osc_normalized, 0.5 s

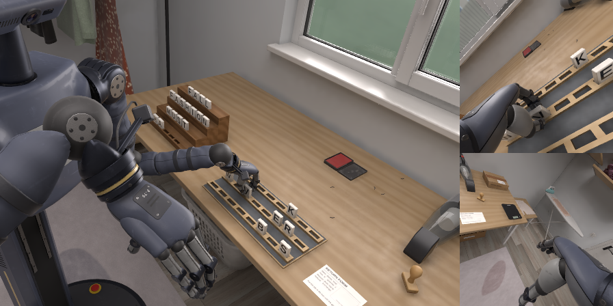R 513 -203 1225, 0 0 -100, 100 0 0, 96, tips 15 -12 123, 21 106 124, 4 106 125, -13 107 122, -28 104 102. L 441 467 805, 4 7 -100, -53 -85 -8, 21, tips 15 -29 124, 24 -65 125, 6 -65 125, -10 -41 66, -21 -39 59. Base. Camera 680 -490 1646, -26 78 -58, 93 36 8

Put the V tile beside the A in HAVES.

[0.000, 0.000, 0.000, 0.000, 0.000, 0.000, -1.00, 0.000, 0.000, 0.000, 0.000, 0.000, 0.000, 0.000, 0.000, 0.000, 0.000, 0.000, 0.000, 0.000, 0.000, 0.000, 0.000, 0.001, -0.013, 0.000, 0.000, 0.000, 0.76, -0.002, -0.027, 0.000, -0.002, 0.028, -0.001, 0.000, 0.030, -0.004, 0.000, 0.000, 0.000, 0.000, 0.000, 0.000, 0.000, 0.000, 0.000]
